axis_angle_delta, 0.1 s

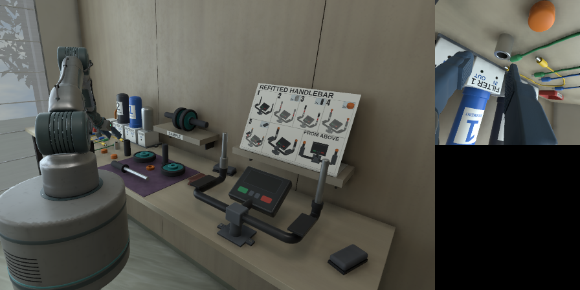R 715 406 96, 69 9 -72, -13 99 0, 51. Base. Camera -540 -624 579, 91 26 -32, 29 -96 4

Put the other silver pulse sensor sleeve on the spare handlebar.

position: -0.4 1.0 -2.2; rotation: -0.04 0.90 -0.42 0.6
